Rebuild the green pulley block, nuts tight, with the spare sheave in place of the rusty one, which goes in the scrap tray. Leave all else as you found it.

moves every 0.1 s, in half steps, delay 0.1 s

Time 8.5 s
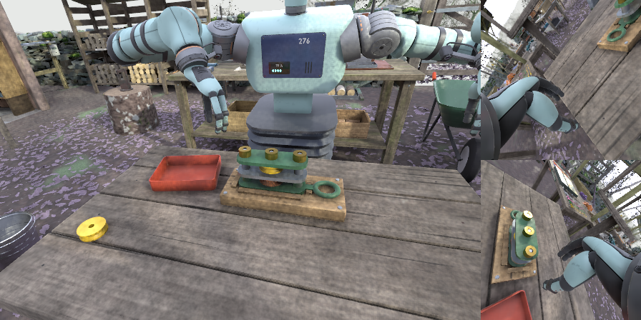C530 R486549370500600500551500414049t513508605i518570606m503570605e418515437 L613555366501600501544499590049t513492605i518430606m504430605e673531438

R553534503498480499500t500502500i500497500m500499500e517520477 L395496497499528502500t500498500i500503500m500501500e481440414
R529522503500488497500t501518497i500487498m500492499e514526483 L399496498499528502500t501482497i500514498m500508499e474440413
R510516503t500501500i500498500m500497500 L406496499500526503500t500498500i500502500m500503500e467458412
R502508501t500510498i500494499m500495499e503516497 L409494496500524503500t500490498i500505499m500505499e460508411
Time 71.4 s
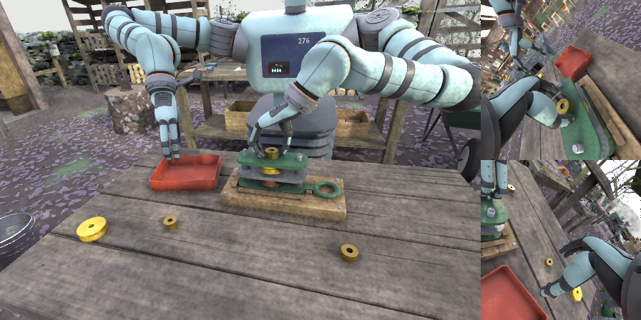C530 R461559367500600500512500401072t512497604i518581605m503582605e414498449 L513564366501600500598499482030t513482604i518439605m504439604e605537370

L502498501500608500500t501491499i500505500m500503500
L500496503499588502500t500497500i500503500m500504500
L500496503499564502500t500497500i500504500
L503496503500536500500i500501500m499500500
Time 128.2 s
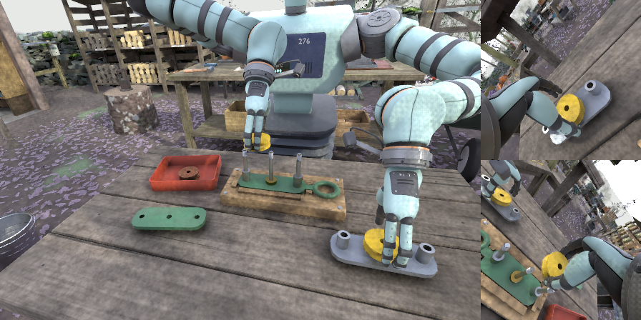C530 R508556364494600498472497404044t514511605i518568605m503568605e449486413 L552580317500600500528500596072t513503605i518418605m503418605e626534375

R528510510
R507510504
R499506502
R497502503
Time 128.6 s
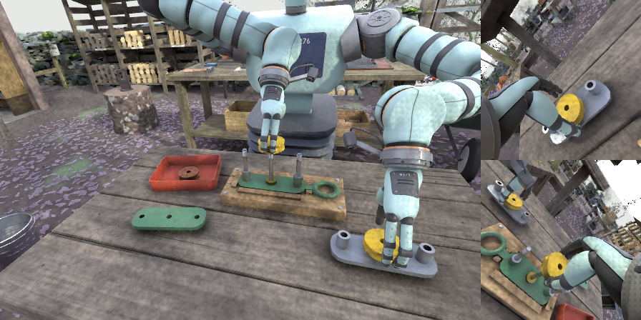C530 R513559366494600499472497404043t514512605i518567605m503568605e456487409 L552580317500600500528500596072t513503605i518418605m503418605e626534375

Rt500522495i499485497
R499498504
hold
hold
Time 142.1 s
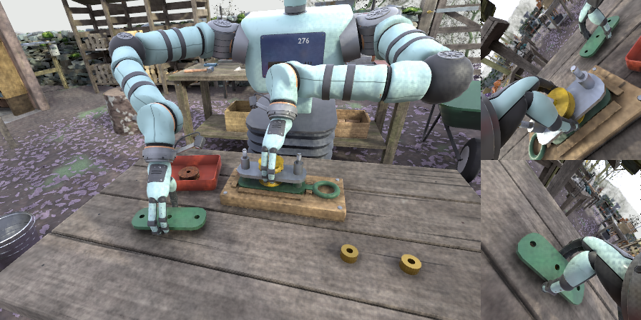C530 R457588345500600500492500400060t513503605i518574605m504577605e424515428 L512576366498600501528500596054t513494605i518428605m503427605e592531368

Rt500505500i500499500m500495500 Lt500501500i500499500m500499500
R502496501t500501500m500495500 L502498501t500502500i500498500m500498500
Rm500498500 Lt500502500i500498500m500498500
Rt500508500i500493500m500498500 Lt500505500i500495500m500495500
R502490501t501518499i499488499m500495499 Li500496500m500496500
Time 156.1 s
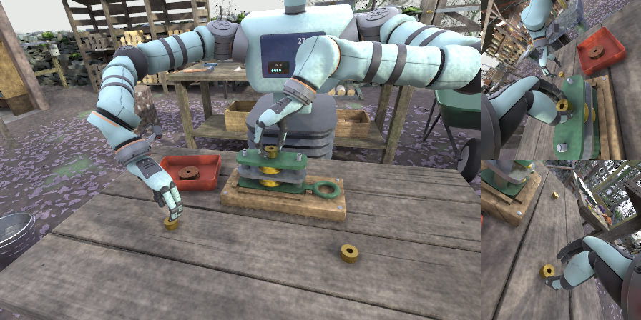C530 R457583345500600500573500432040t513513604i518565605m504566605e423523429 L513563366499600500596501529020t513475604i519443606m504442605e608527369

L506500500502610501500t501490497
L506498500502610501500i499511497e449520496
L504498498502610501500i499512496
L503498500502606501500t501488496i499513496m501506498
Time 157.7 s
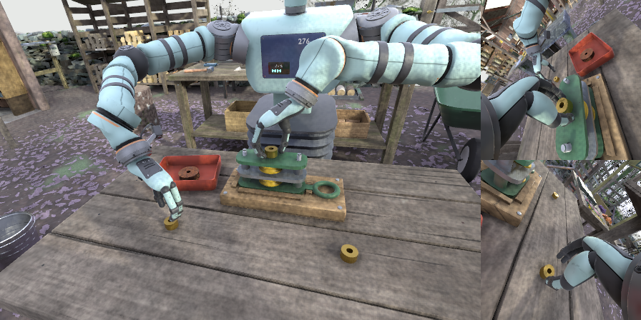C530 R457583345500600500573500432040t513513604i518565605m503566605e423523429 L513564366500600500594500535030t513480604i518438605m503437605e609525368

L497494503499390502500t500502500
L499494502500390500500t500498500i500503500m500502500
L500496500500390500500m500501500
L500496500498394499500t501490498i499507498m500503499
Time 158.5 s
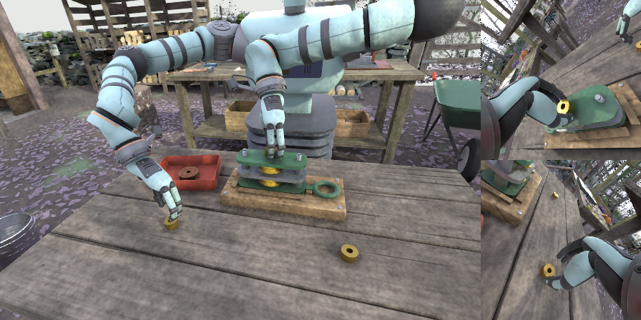C530 R457583345500600500573500432040t513513604i518565605m504566605e423523429 L512563366500600499485501599025t511480604i518443605m503443605e579503369

L506498502501572498500t502483495i499509497m501503498
L505500504501598498500t502483496
L503498503502608501500t501483495i500511497
L503498503502610501500t501482494i500513496m500504499
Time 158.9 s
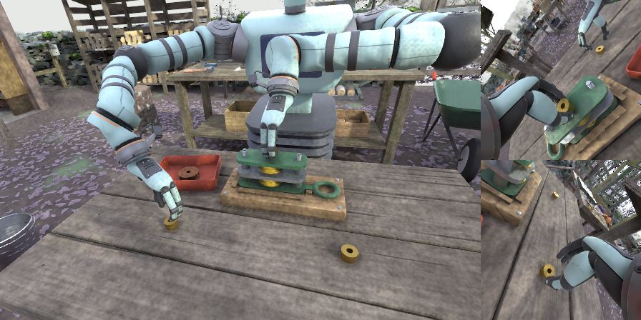C530 R457583345500600500573500432040t513513604i518565605m504566605e424523429 L513563366501600500542499591021t513477604i517442605m504444604e592515367

L503498503499610502500t501480493i500515495m500505498
L503498503499610502500t501478492i499517494m500506498
L503498503502610501500
L502498501502610501500e499530504
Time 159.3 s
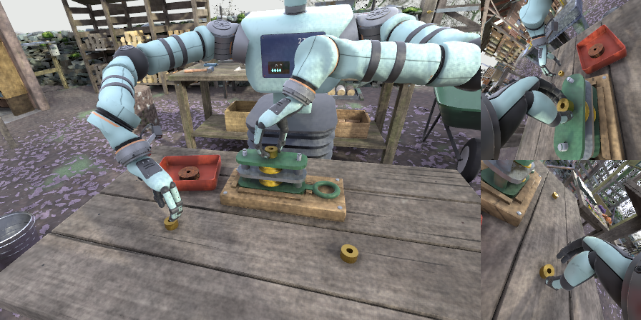C530 R457583345500600500573500432040t513513604i518565605m504566605e423523429 L513564366501600499596499529020t513476604i518442605m504443604e608525368

L502498501502610501500t502480493
L503498503502610501500t502481493i500516495
L503498503502610501500t502482493i500515495m500505498
L503498503500606500500t502482494
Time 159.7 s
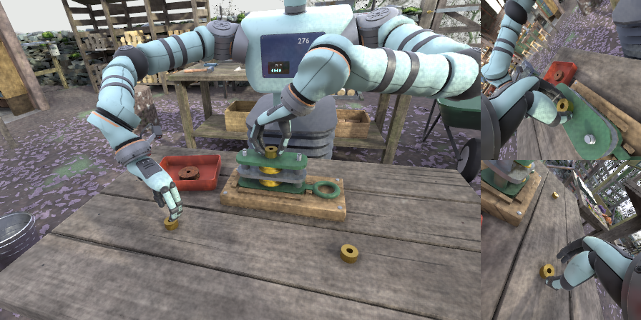C530 R457583345500600500573500432040t513513604i518565605m504566605e423523429 L513564366500600500586499449020t512476604i517442605m503443604e603530368

L503496503500586500500t502483494i500514496
L503496503500556500500t502487496i500511497m500504499
L505496504500508500500t501495499i500504499m500501500
L505496504498464499500t501500500i500499500m500499500
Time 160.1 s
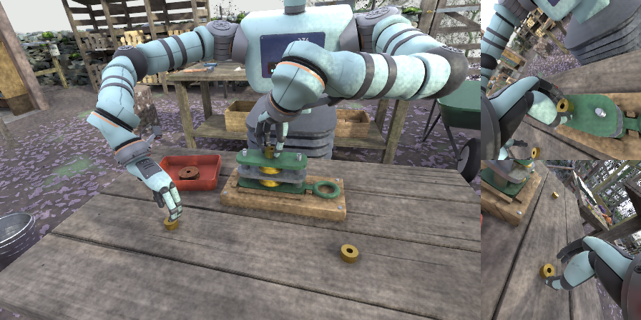C530 R457583345500600500573500432040t513513604i518565605m503566605e423523429 L513564366500600500547500412021t512477604i518443605m503444604e589528368

L505498504498426499500t500501500i500498500m500498500
L503498503499400502500t501501500i500497500m500498500
L502496501499390502500t501501500i500497500m500498500e573504504
L502496501499388502500t501502500m500498500
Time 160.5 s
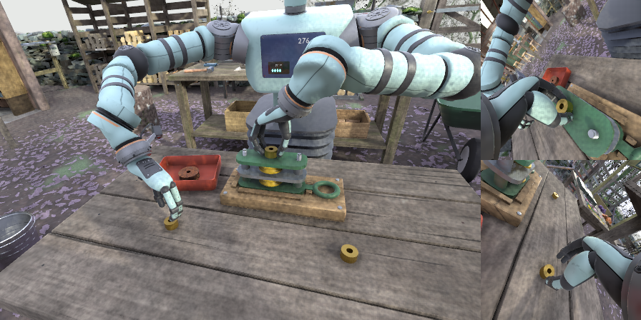C530 R457583345500600500573500432040t513513604i518565605m504566605e423523429 L513564366501600499588499453025t512478604i518440605m503441604e600529368

L500496503500390503500t500502500i499498500m500498500
L500494503500392503500m500499500e513474500
L500496503500392503500t500502500i499500500m500501500
L499496504500390503500t500503500i501501500m501500500
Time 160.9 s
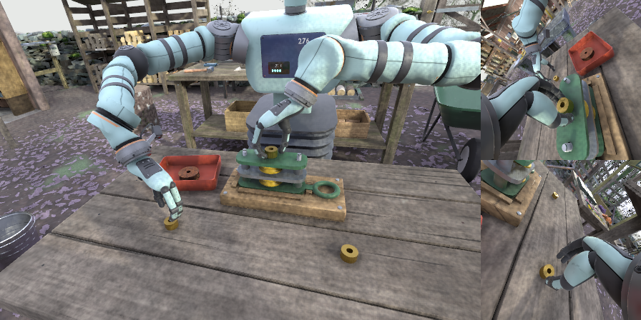C530 R457583345500600500573500432040t513513604i518565605m503566605e423523429 L513564366501600500594499535029t512480604i517438605m503439604e609525368

L499498502499390502500
L499496502500390500500t501499501m500501501
L499496502500390500500t501499500m500500501
L502496501498394499500t501491499i500505500m500502500
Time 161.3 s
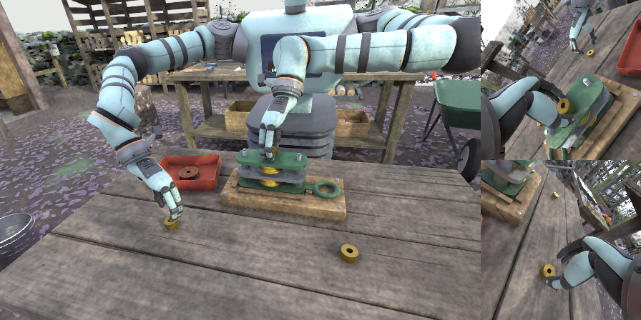C530 R457583345500600500573500432040t513513604i518565605m503566605e424523429 L513564366500600501537499593030t512482604i518439605m503439605e596517367

L502496501498416499500t500497500i500504500m500504500
L502494501498440499500t500501500i500504500m500505500
L503496503500466497500t501498500i500501500m500501500
L503496503501488498500t502487497i500506499m500502499
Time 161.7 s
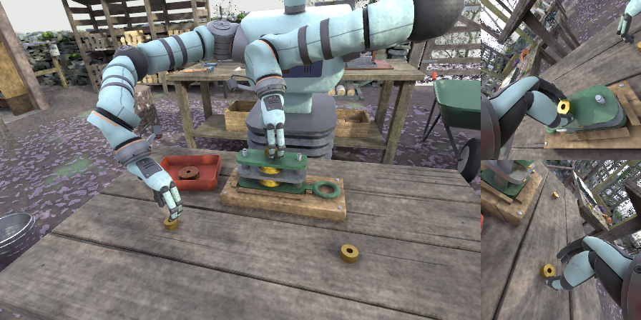C530 R457583345500600500573500432040t513513604i518565605m503566605e424523429 L512563366500600499481501598025t511481604i518443605m503443605e579503369

Lt503480495i499510497m500503498
hold
L503498500500504500500t503479493i499512496m500504498
L503498500500522500500t503477491i499514495m500505498
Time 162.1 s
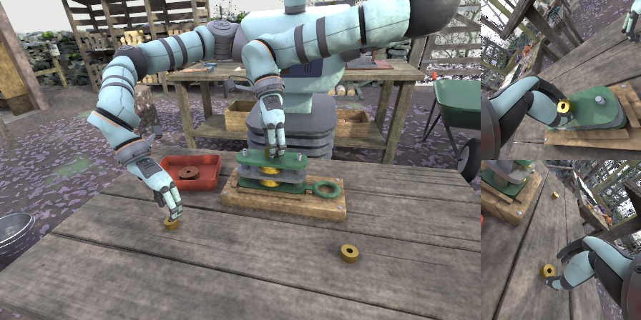C530 R457583345500600500573500432040t513513604i518565605m504566605e424523429 L512563366500600499479501598021t512478604i517444605m503444604e577501370

L503498500500546500500t504476491
L504498501501576498500t504475491i500516495m501507499
L503498503503598500500
L503498503502608501500t503478492i500516495m501506498
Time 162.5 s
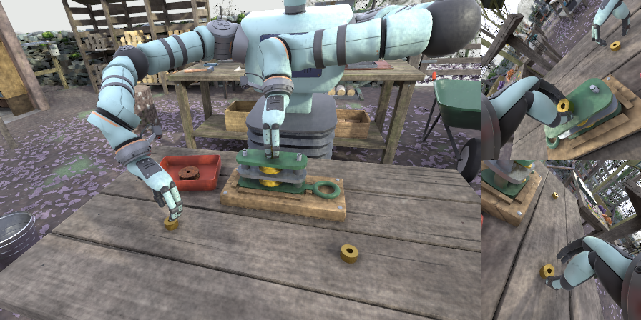C530 R457583345500600500573500432040t513513604i518565605m503566605e424523429 L513564366501600500523499597020t512477604i518443605m503445604e587509367

L503498503499612502500t502480493i499513496m500505498
L502498504499612502500t501484495i499511497m500504498
L502498504500610500500t501486496i499510497m500503499e552542510
L503498503502610501500t501487497i500509498
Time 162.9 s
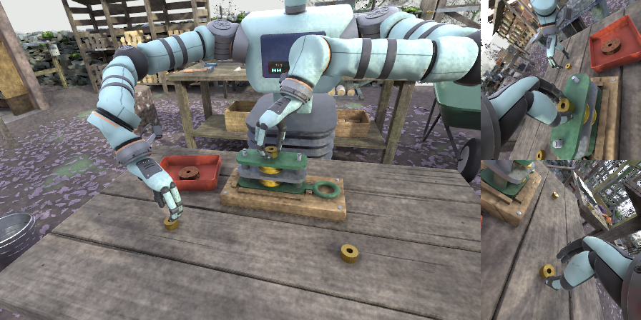C530 R457583345500600500573500432040t513513604i518565605m504566605e424523429 L513564366501600500587499548020t512476604i518443605m503444604e605522368

L503498503502610501500t501488497i500511497
L503498503502610501500t502487497
L503498503502610501500
L503498503502610501500
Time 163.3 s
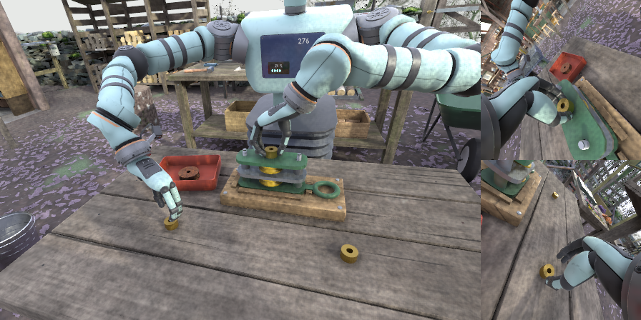C530 R457583345500600500573500432040t513513604i518565605m504566605e423523429 L513564366501600500595499468021t511476604i519442605m503444605e606528368

L505498504500606500500
L505498504500586500500t502488497
L505498504500556500500t502491498i499508498m500503499
L505498504500510500500t501497500i500502500m500501500
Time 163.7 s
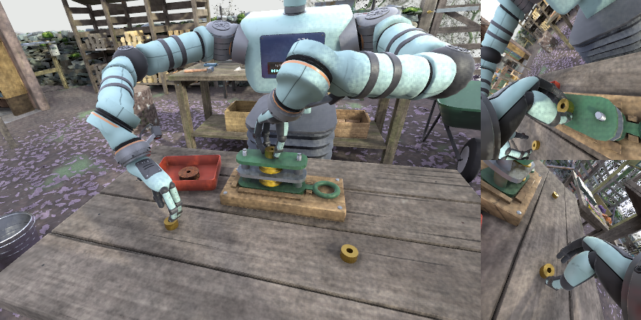C530 R457583345500600500573500432040t513513604i518565605m504566605e423523429 L513564366500600500551500414021t511477604i518443605m503444605e592528368

L505498504498464499500t501500500i500499500m500499500
L506498502498426499500t501500500i500498500m500498500
L504498501500400500500t501501500i500497500m500497500
L502498501500390500500t500502500i500497500m500498500e570502504
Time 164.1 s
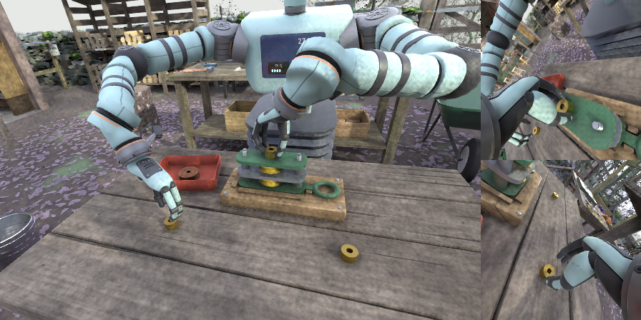C530 R457583345500600500573500432040t513513604i518565605m504566605e423523429 L513564366501600499577499436024t511478605i519441605m503442605e596529368

L502498501500390500500t500503500i500496500m500497500
L500498503500390503500
L500496503500392503500t500502500i500499500
L500494503499392502500t501502500i500501500m501500500e485476496
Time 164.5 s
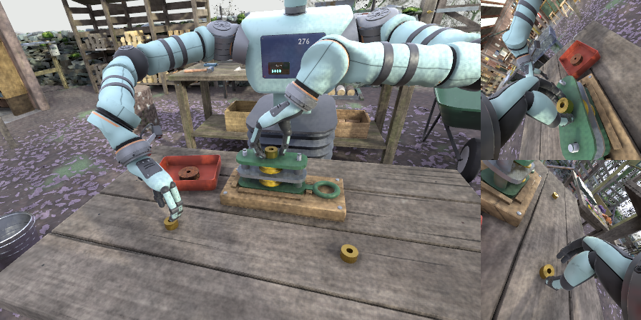C530 R457583345500600500573500432040t513513604i518565605m504566605e423523429 L513564366501600500599499515030t511481605i519437605m503438605e609525368

L500496503499390502500t501502500
L497496503499390502500i499501500
L499496502500390500500t501498500i499502500m500502500
L500496500500390500500t501496499m500501500
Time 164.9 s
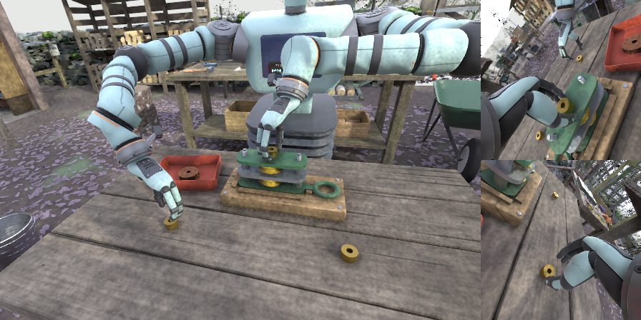C530 R457583345500600500573500432040t513513604i518565605m503566605e423523429 L513564366500600501556499583031t512482605i518438605m504439605e601518367

L500496500498394499500t502488498i500506499m500503499
L502496501498414499500t501496500i500504500m500504500
L502494501498444499500t501501500i500504500m500504500
L502496501498490499500t501499500i500499500m500499500
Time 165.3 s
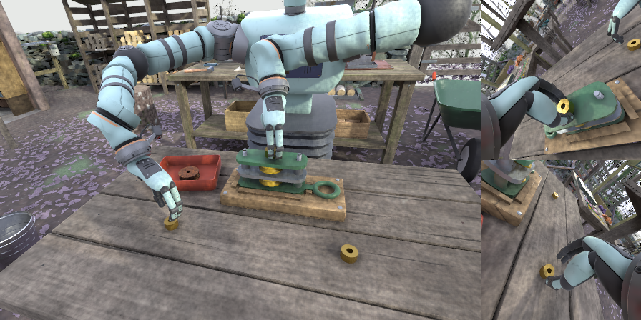C530 R457583345500600500573500432040t513513604i518565605m504566605e423523429 L513564366500600500489500599024t511479604i518442605m504442605e582505368

L502498501501534498500t502487497i500506498m500501499
L504498501503572500500t503477493i499511496m500504498
L506498502500598500500t502480494
L504498501500608500500t502479493i499513496
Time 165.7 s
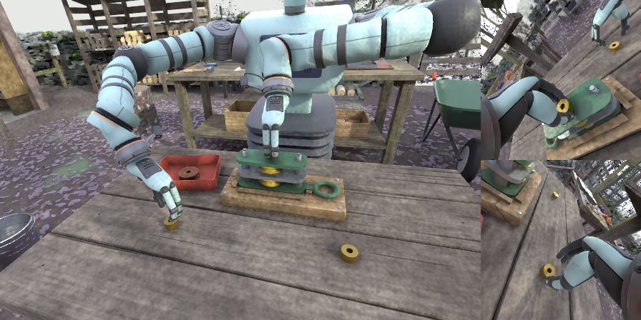C530 R457583345500600500573500432040t513513604i518565605m504566605e424523429 L512564366500600501523499597021t513477604i517443605m504443604e587509367

L504498501500610500500t501478492i500515496m500505499
L504498501500610500500t501477491i500516495m500505498
L504498501500610500500t501476491i500518494m500507498
L503498500502610501500
